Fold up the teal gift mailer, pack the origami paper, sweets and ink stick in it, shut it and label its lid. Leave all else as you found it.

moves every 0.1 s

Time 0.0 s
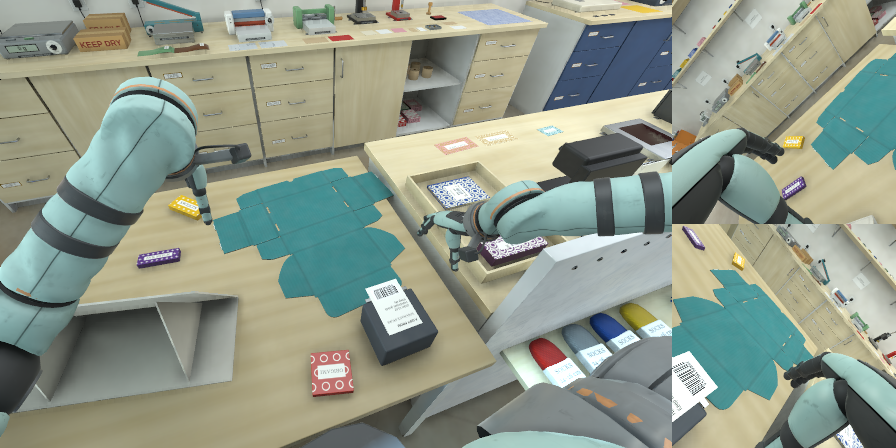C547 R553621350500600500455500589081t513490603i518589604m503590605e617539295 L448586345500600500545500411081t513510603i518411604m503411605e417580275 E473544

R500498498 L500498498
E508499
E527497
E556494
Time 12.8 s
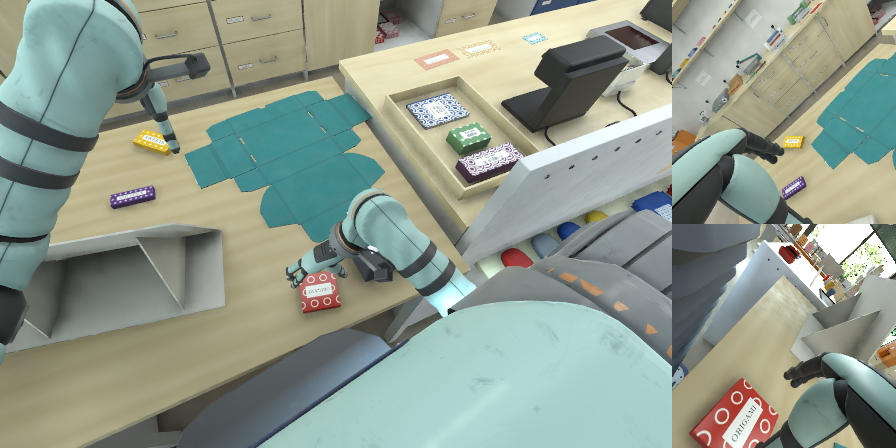C559 R495647309500600500402500482081t513490603i518589604m503590605e570624271 L438582343500600500552500415081t513510603i518411604m503411605e414577270 E468556

R498521498500499500500
R498527498e494502488
R499528499e494502488
R500523499e496501491
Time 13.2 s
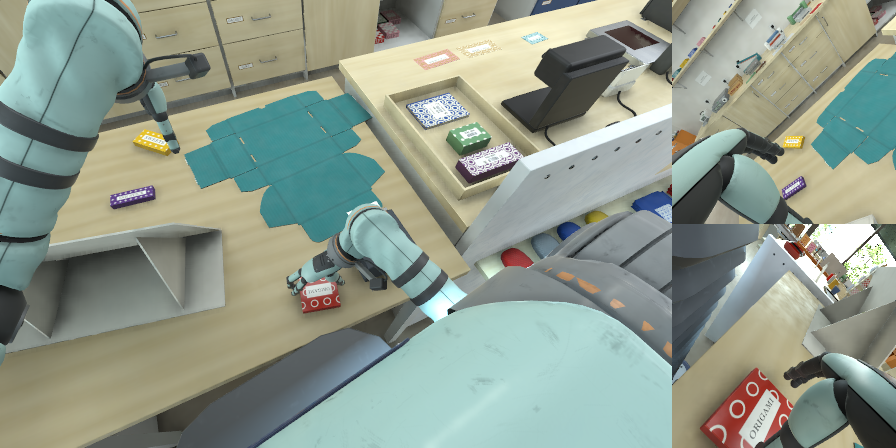C559 R494658309500600500402500481081t513490603i518589604m503590605e568625267 L438582343500600500552500415081t513510603i518411604m503411605e414576270 E468556

R500517499
R500509499
hold
R500500499
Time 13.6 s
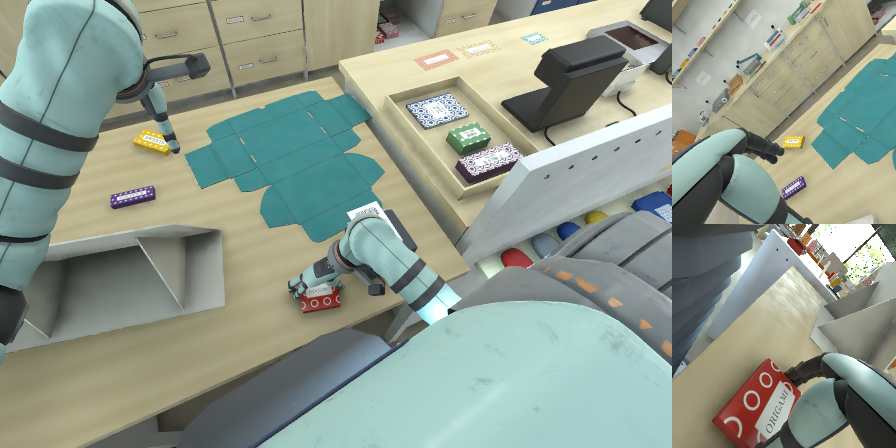C559 R494663309499600500402500482081t513489603i518589604m503590605e567625265 L438582343500600500552500415081t513510603i518411604m503411605e414577270 E468556

hold
Rt500503501i500498501m500496501
Rt500505501i500495501m500494500
hold
Rt500501500i500494500
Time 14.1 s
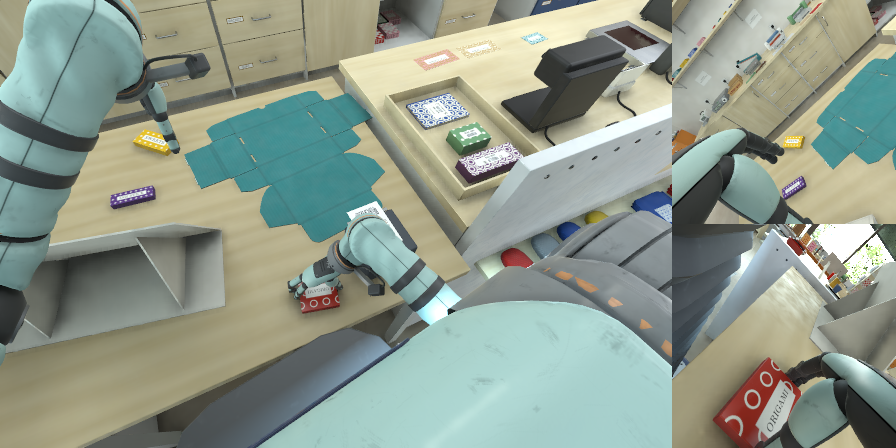C559 R494663309499600500402499481081t513492604i518585605m503588605e567625265 L438582343500600500552500415081t513510603i518411604m503411605e414577270 E468556

Rt500498500i500501500m500493501
Ri500501500
Rm500493501
hold
Rt500499500
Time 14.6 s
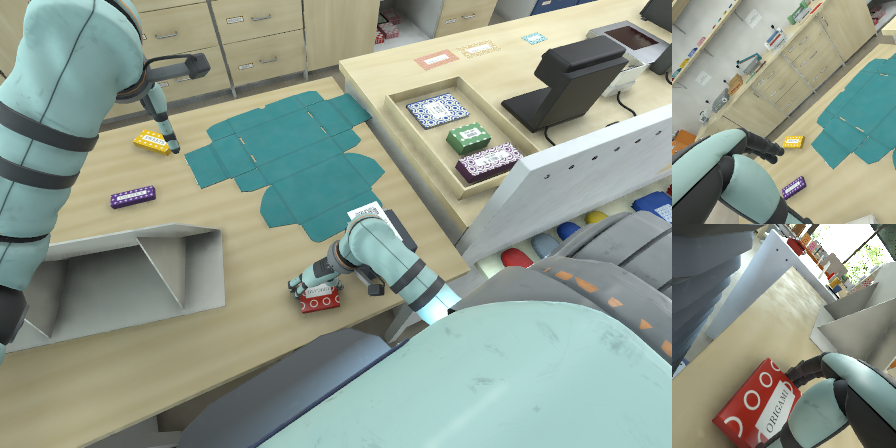C559 R494663309499600500402499481081t513490603i518586605m503585605e567625265 L438582343500600500552500415081t513510603i518411604m503411605e414577270 E468556

Rm500494500
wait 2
Rt500503501i500497501m500498501
Rt500511503i500492502m500495501
Rt500518504i500487502m500493501
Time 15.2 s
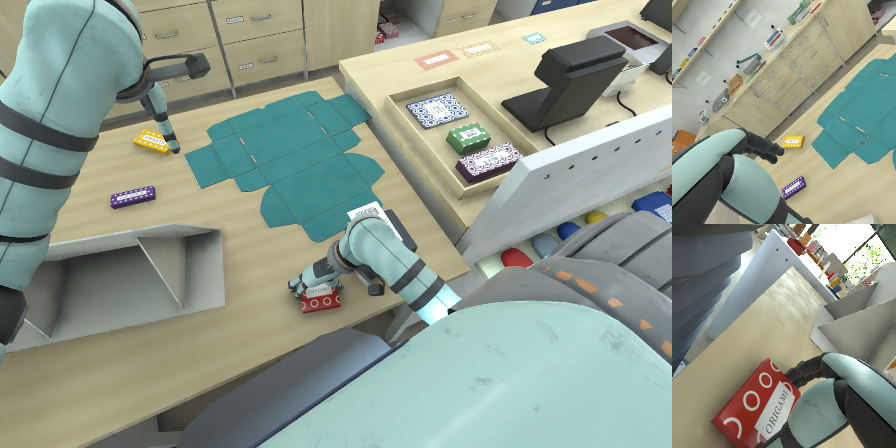C559 R494663309499600500402499481080t513491604i518584606m503583605e567625265 L438582343500600500552500415081t513510603i518411604m503411605e414577270 E468556

Rt500520504i499487502m500491501
Rt500520503i499487501m500490500
hold
R501499499
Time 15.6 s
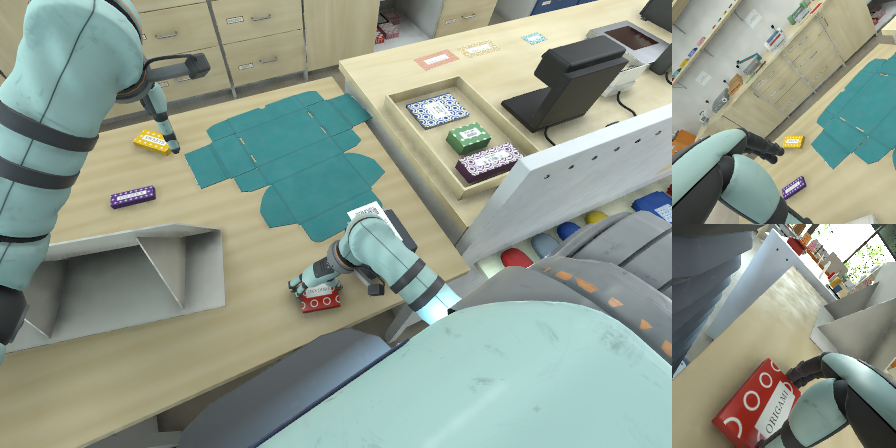C559 R494663309500600500402500481077t513493604i517582606m503582605e567625265 L438582343500600500552500415081t513510603i518411604m503411605e414577270 E468556

hold
R500500499
hold
hold
R501498499t500514502i500491501m500493500
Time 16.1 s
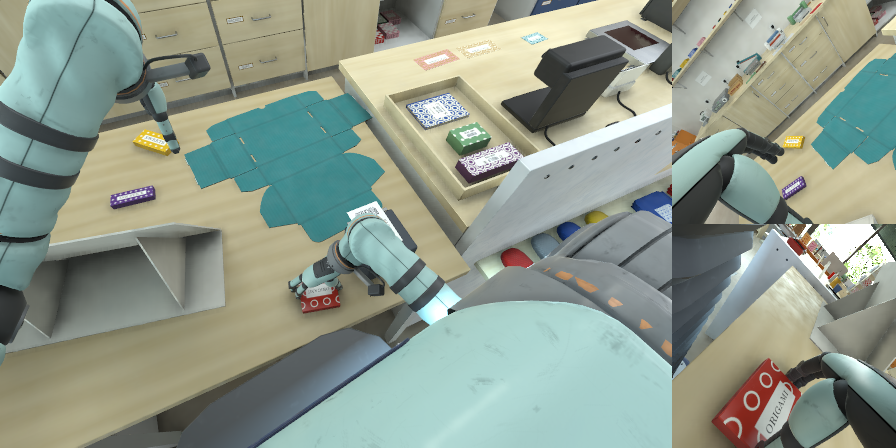C559 R494663309500600500402500482077t513493604i517582606m503582605e567625265 L438582343500600500552500415081t513510603i518411604m503411605e414577270 E468556

R501496499t500505501i500497500m500498500
Rt500499500i500501500m500501500
R499496499t500499500i500502500m500502500
R499489499t500499500i500502500m500502500
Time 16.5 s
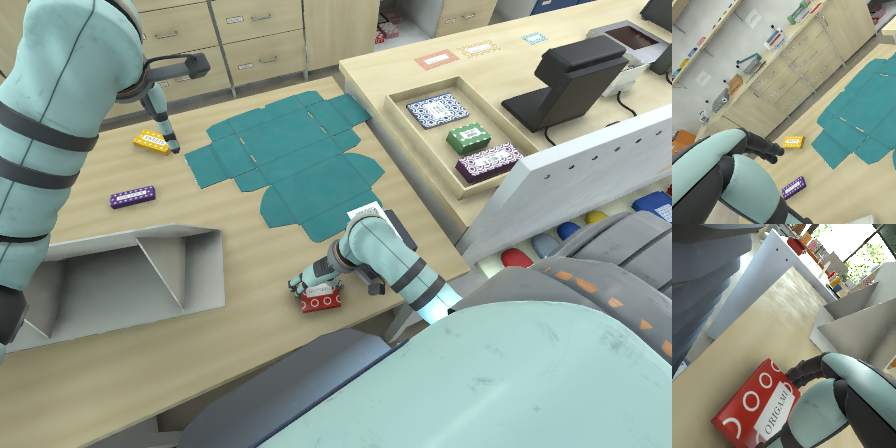C559 R494662309500600500402500482080t513491604i517584605m503583605e567625265 L438582343500600500552500415081t513510603i518411604m503411605e414577270 E468556

R500481499t500499500i500502500m500502500
R500474499t500498499i500504499m500507500
R500471499i500504499m500506500e501500510
R500475499t500499500i500503499e499500509
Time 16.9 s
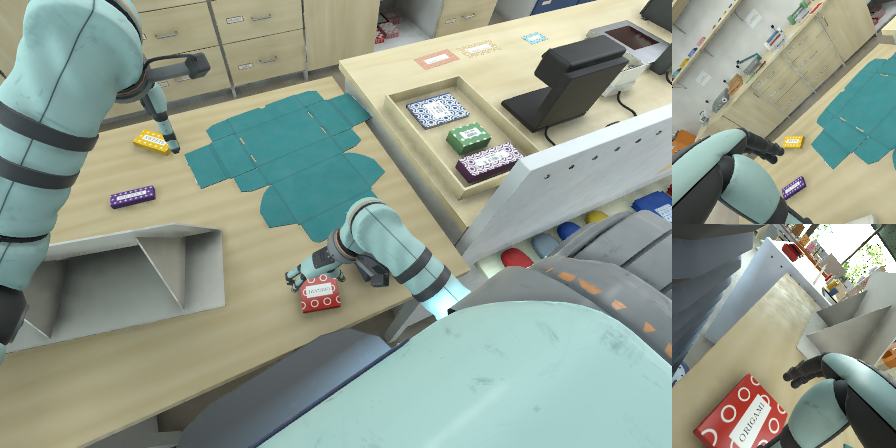C559 R494651309500600500402500482081t513489603i518588604m503589605e569624269 L438582343500600500552500415081t513510603i518411604m503411605e414576270 E468556

R500481499m500501500e500500509
R500489499
hold
hold
hold
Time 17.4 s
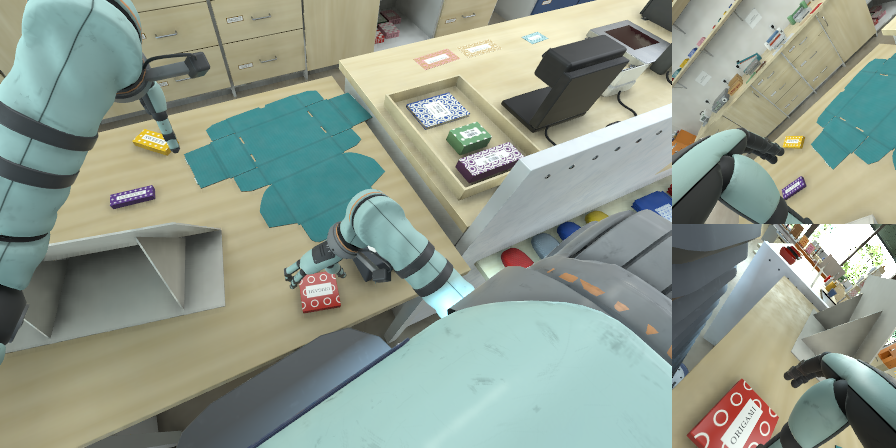C559 R494647309500600500402500482081t512489603i518589604m503590605e569624271 L438582343500600500552500415081t513510603i518411604m503411605e414576270 E468556

R500509499
R500520499
R500526499
R500527498e495501487
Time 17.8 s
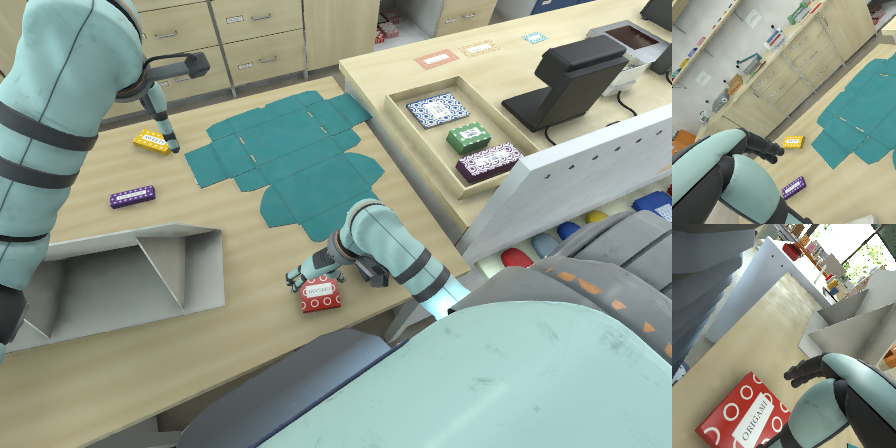C559 R494653309500600500402500482081t512489603i518589604m503590605e569624268 L438582343500600500552500415081t513510603i518411604m503411605e414576270 E468556

R500523498e496501489
R500517499e502499499
R500509499e507498505
Re507498507
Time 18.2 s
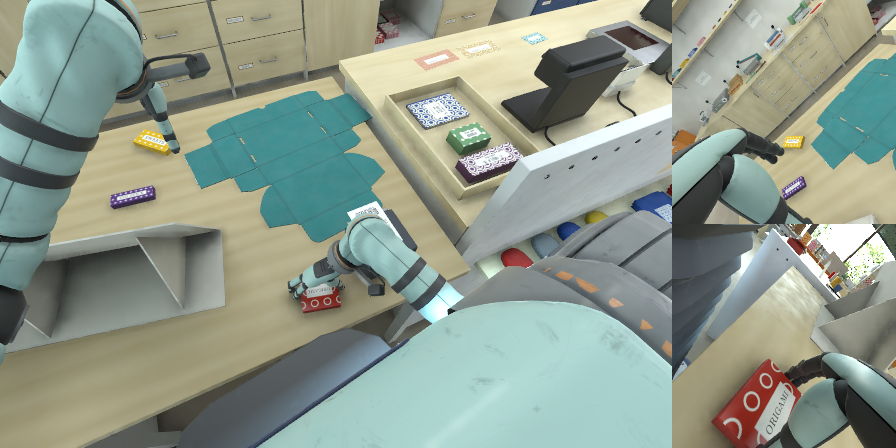C559 R494663309500600500402500482081t512489603i518589604m503589605e569624267 L438582343500600500552500415081t513510603i518411604m503411605e414577270 E468556

hold
Rm501500501
hold
Rt500510501i500491501m500493501
Rm500494500
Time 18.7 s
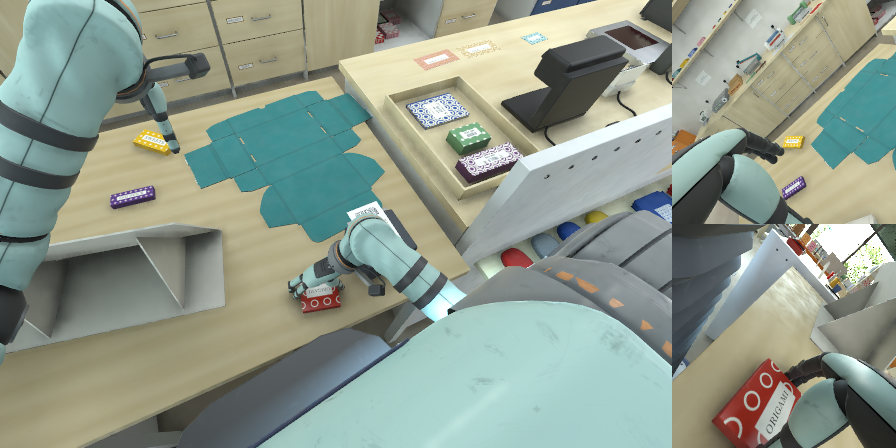C559 R494663309499600500402499482081t513490603i517587605m503590605e570624268 L438582343500600500552500415081t513510603i518411604m503411605e414577270 E468556

Ri500492501
Rt500501501i500499501m500494501
Ri500499501m500493501
hold
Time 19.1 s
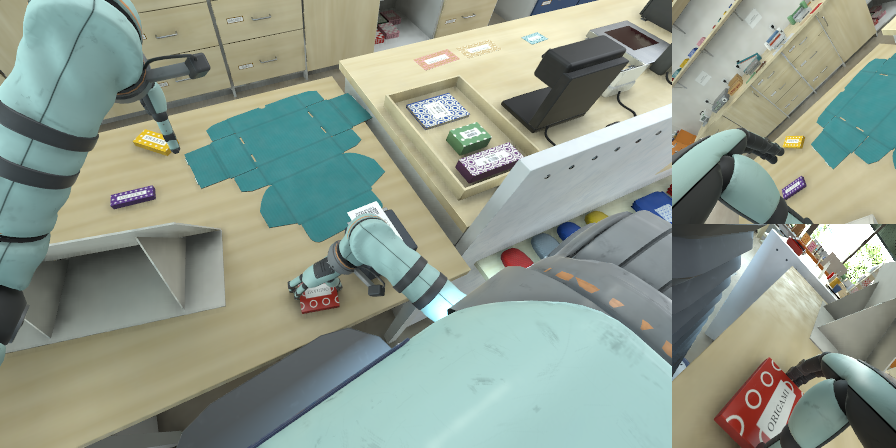C559 R494663309499600500402499482080t512493604i518585605m503587605e570624268 L438582343500600500552500415081t513510603i518411604m503411605e414577270 E468556

hold
Rt500501500m500494500
Rt500506501i500495501m500497500
Rt501514503i500490502m500495501
Rt501522503i500486502m500493501
Rt501522502i500486502m500492501
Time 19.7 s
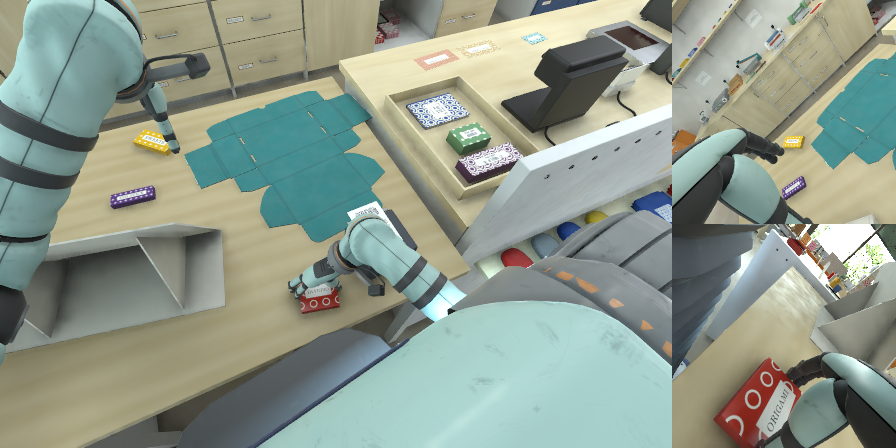C559 R494663309500600500402500482077t512495605i518584605m503585605e570624268 L438582343500600500552500415081t513510603i518411604m503411605e414577270 E468556

hold
R500499499i499485502m500491501
hold
R501500499
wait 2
R500492499
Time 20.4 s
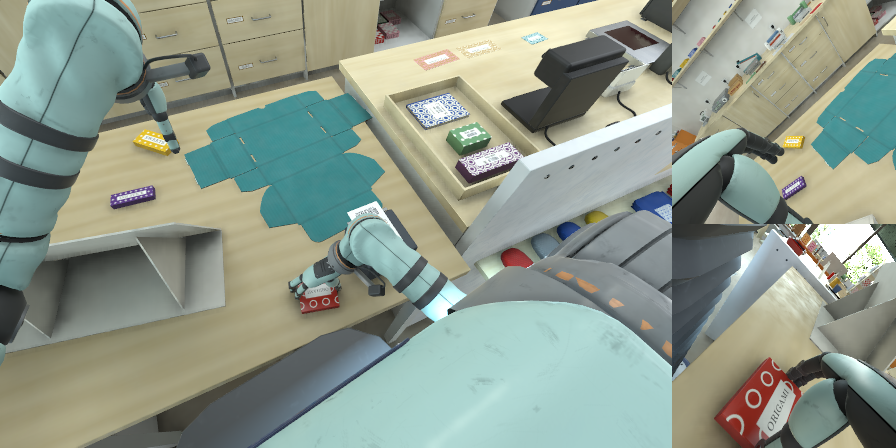C559 R494663309499600500402499482076t513496605i518584605m503584605e570624268 L438582343500600500552500415081t513510603i518411604m503411605e414577270 E468556

R500482500500501499500
R500469503500502500500
R499463507500503500500
R497471517500509500500e494500517
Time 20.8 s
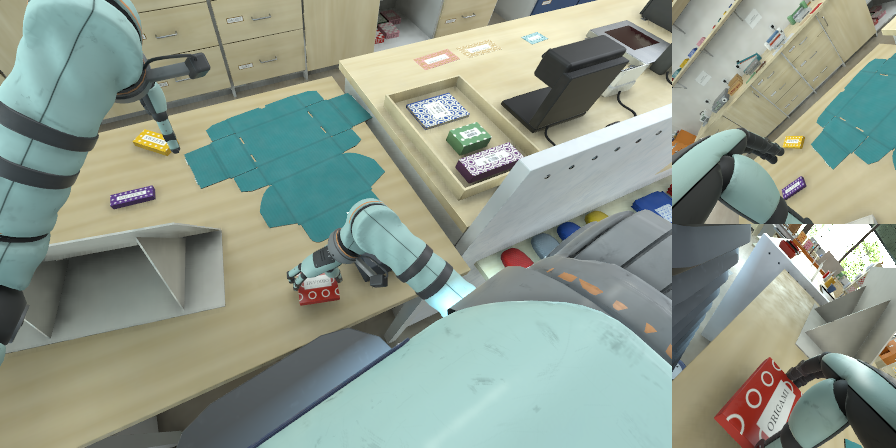C559 R494651311500600500401500484076t513496605i518584605m503584605e571623273 L438582343500600500552500415081t513510603i518411604m503411605e414576270 E468556

R495482529500515500500t499520502e487502513
R495487534500518500500e485502514
R495488535500519500500e485501515
R495488536500518500500e483501515
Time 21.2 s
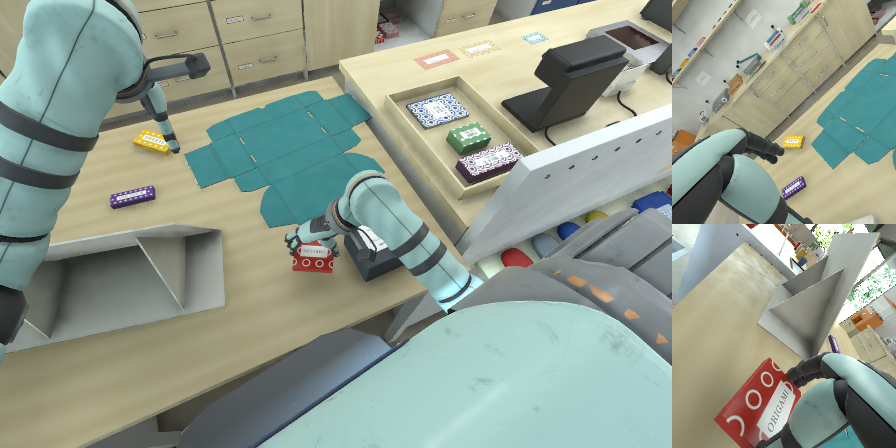C559 R492645325500600499401500510076t512495605i518583605m503584605e566624279 L438582343500600500552500415081t513510603i518411604m503411605e414576270 E468556

R495488536501518500500
R495489535501519500500
R497489534501519500500
R507490532501518500500
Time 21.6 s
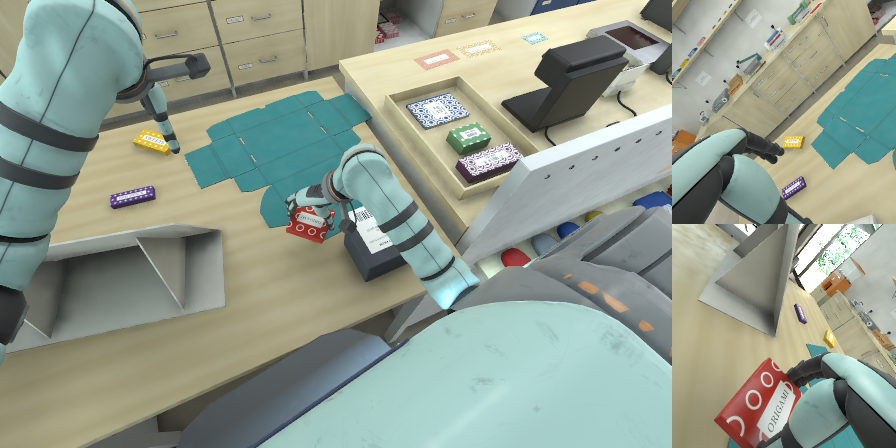C559 R490641342500600499407500538076t512495605i518583605m503584605e558624286 L438582343500600500552500415081t513510603i518411604m503411605e414577270 E468556

R517492530501518500500
R523493529501519500500e498499504
R525494528501519499500e498499504
R526495527501518499500e500498506
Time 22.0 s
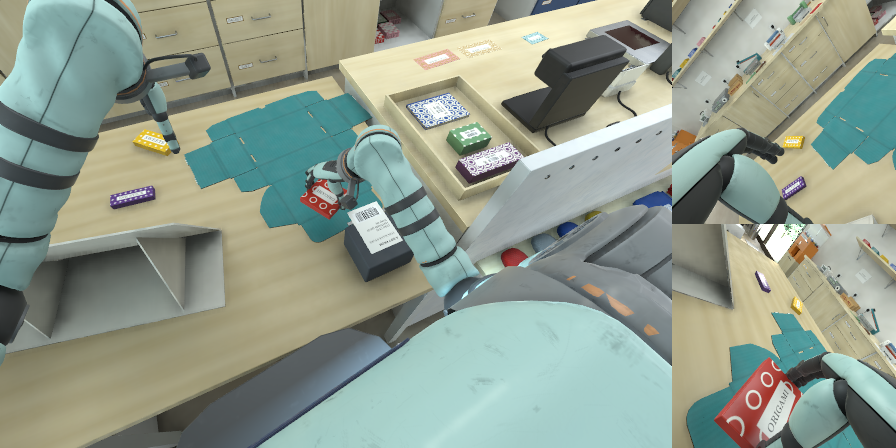C559 R499638355500600500422500562076t512495605i518583605m503584605e558623289 L438582343500600500552500415081t513510603i518411604m503411605e414577270 E468556

R527494527501518500500
R528495527500518500500
R530497525500518499500
R538501521501519499500t502521502m500493500
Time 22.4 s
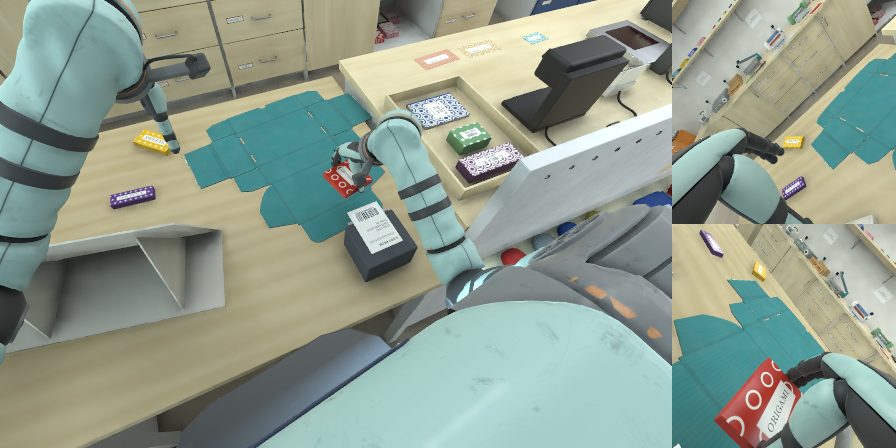C559 R512637368499600499442500581076t512495605i518583605m503584605e559622292 L438582343500600500552500415081t513510603i518411604m503411605e414577270 E468556

R547505516501519499500
R551508514501518499500
R551510513501517499500
R546515510500515499500
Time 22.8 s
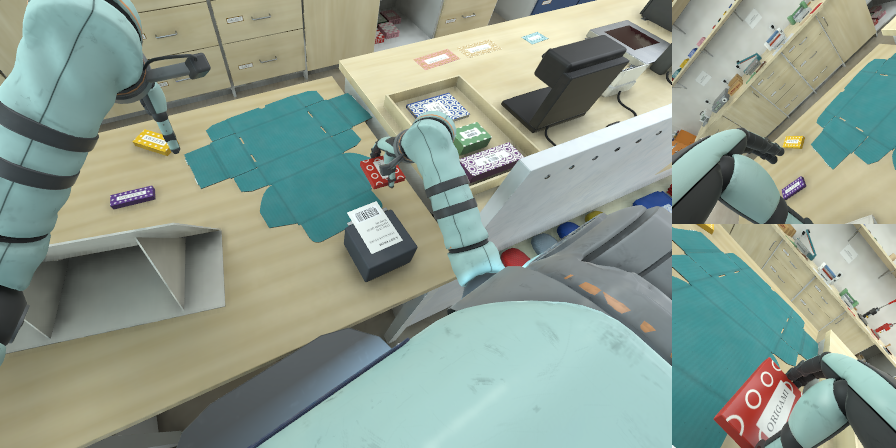C559 R533641375500600500467500594076t513495605i518583605m503584605e566621289 L438582343500600500552500415081t513510603i518411604m503411605e414577270 E468556

R538523505500513499500
R523533500e504503486
R510540496501502500500
R503534495
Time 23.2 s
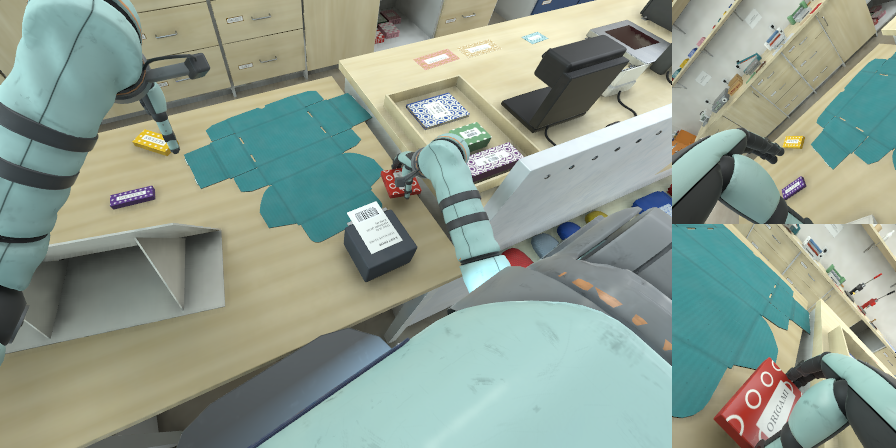C559 R544655377499600500478500598076t513495605i518583605m503584605e568622284 L438582343500600500552500415081t513510603i518411604m503411605e414577270 E468556

R500523496
R500512498t500521502
hold
hold
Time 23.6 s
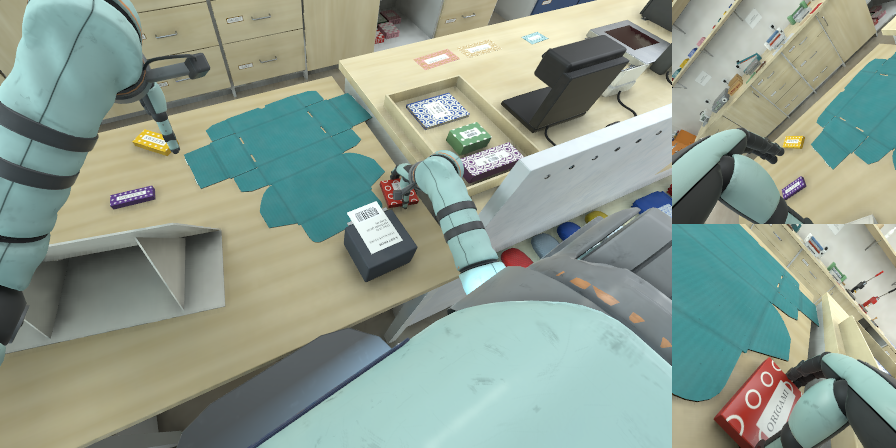C559 R545662376500600500478500598076t512495605i518583605m503584605e568622283 L438582343500600500552500415081t513510603i518411604m503411605e414577270 E468556

hold
Rt500510502i500493501m500496500
Rt501500500i500499500m500499500
Rt500499500i500501500m500501500
Rt500499500i500502500m500502500
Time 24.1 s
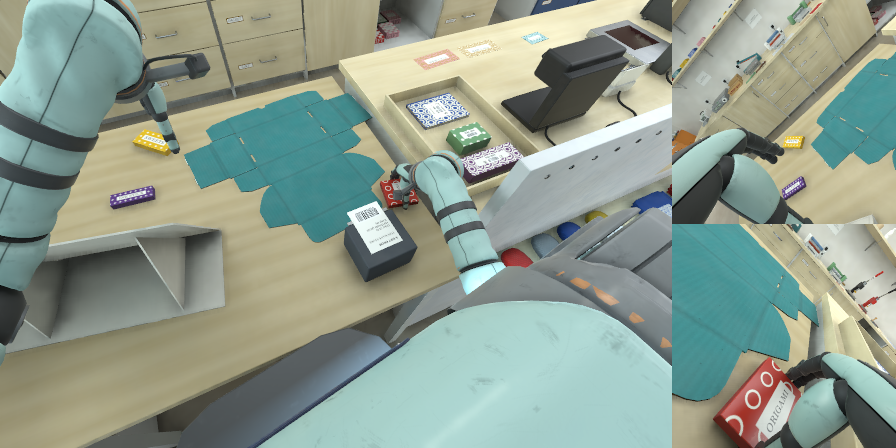C559 R545662376500600500478500598080t513492604i518585605m503584605e568622283 L438582343500600500552500415081t513510603i518411604m503411605e414577270 E468556

Rt500499500i500502500m500503500
Rt500499500i500502500m500503500
Rt500498499i500503499m500504500
R499498499
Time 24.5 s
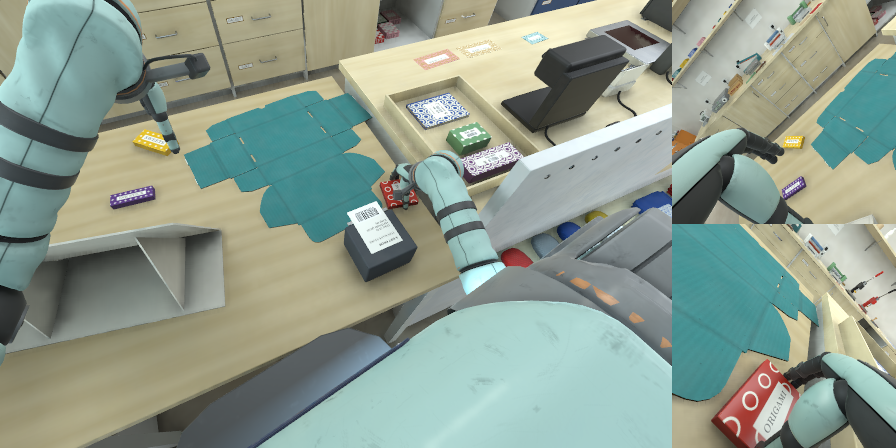C559 R545662376500600500478500598081t513491604i518588605m503588605e568622283 L438582343500600500552500415081t513510603i518411604m503411605e414577270 E468556

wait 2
Rt500499500
Ri500504499
Ri500505498
Ri500504499
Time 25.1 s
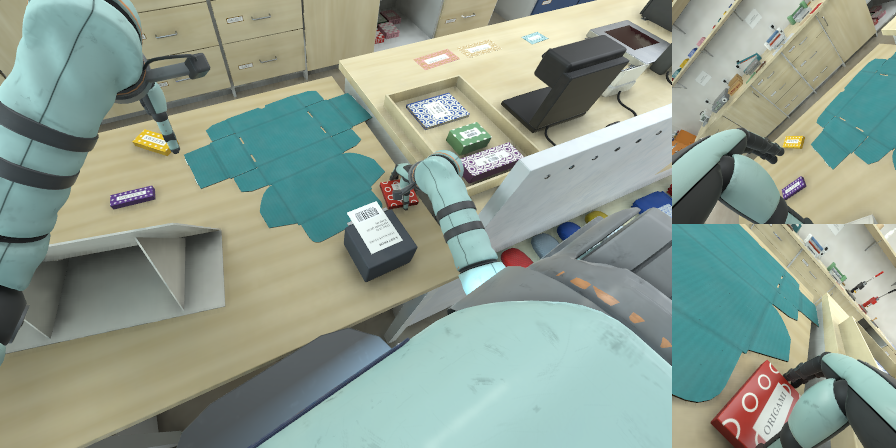C559 R544662376500600500478500598081t513489603i518587605m503589605e568622283 L438582343500600500552500415081t513510603i518411604m503411605e414577270 E468556

Ri500502499
hold
hold
R500497499
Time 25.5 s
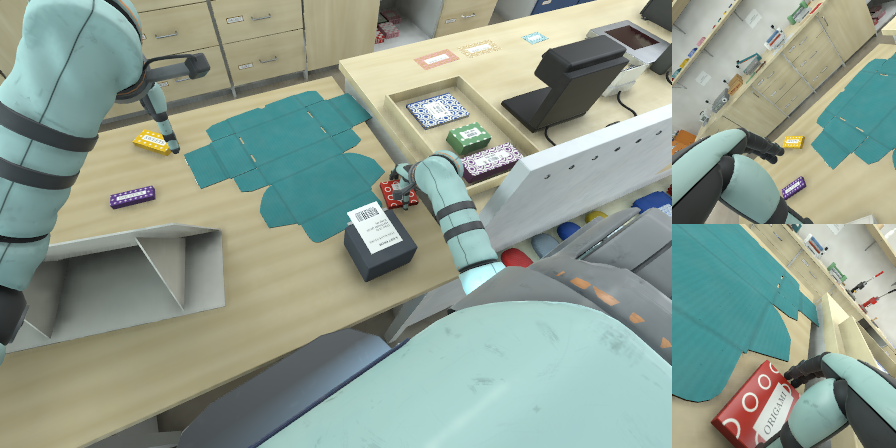C559 R544662376500600500478500598081t513489603i518589604m503589605e568622283 L438582343500600500552500415081t513510603i518411604m503411605e414577270 E468556

R500494499
R500488499
R500479499
R500471498
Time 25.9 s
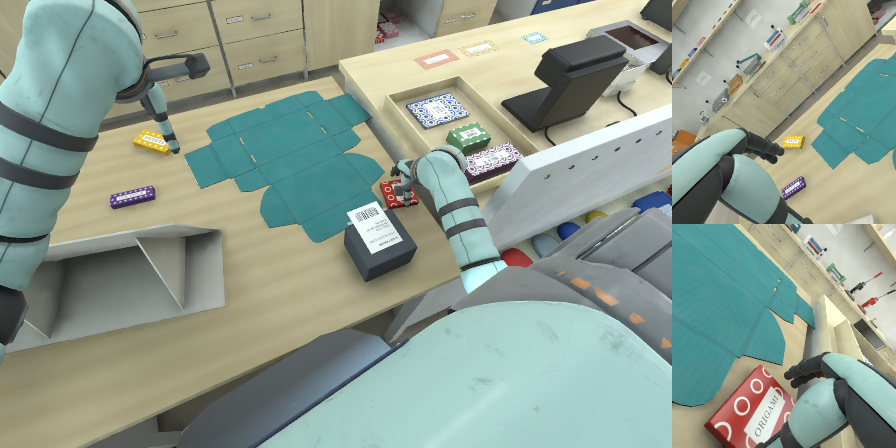C559 R545657376500600500478500598081t513489603i518589604m503589605e569622283 L438582343500600500552500415081t513510603i518411604m503411605e414577270 E468556

R499475498
R499487499
hold
hold
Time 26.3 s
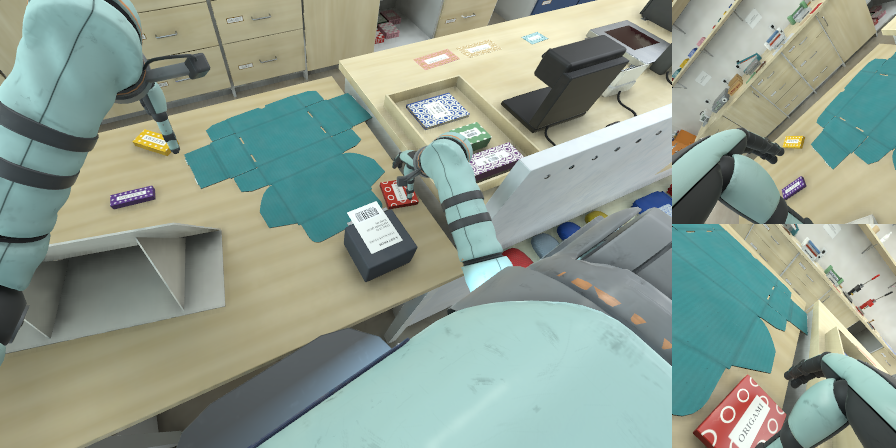C559 R545651376500600500478500598081t513489603i518589604m503589605e569622284 L438582343500600500552500415081t513510603i518411604m503411605e414577270 E468556

hold
R500485499t500505501i500490501m501495500
R498472498t500511501i500484501m501489500
R491466494502495500500t500511501i500484501m500488500
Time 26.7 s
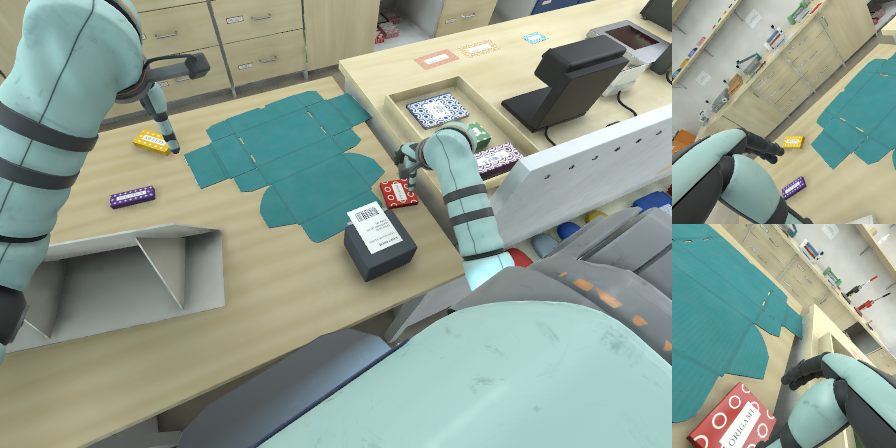C559 R544643376499600501477499597071t513496604i517578605m504582605e569622285 L438582343500600500552500415081t513510603i518411604m503411605e414577270 E468556

R483463490504490501500t500513500i500487500m500488500
R476464488505487503500t500512500i500494500m500488500
R472467486506484503500t500501500i500498500m500499500
R470469485507483503500t500506500i500494500m500498500
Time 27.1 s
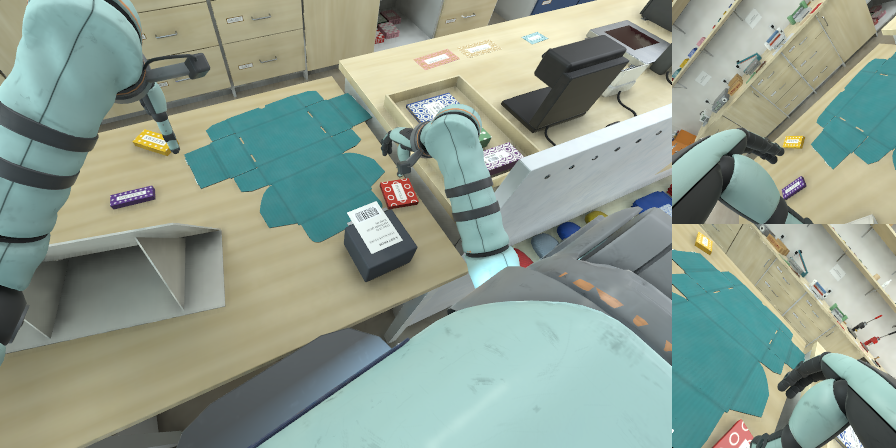C559 R533628371495599509457490590052t513506605i517569605m504573605e570621287 L438582343500600500552500415081t513510603i518411604m503411605e414577270 E468556

R469473484507484504500t500502500i500498500m500498500e497500502
R467480483506484504500t500504500m500495500e495502499
R465487481506483503500t500500499m500498500e495502497
R463490480507483503500t500508500i500496500m500498500e494503496
